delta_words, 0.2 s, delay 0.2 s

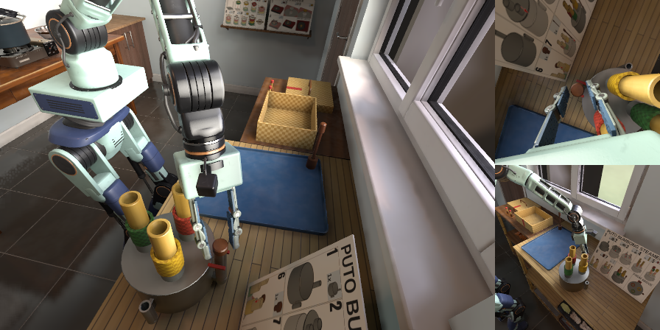R -30 411 250, 12 95 -28, -91 0 -41, 43. Base. Camera 586, 4 66 75, 100 -6 0

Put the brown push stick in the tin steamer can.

R right 9 up 34 away 13 ccw 1
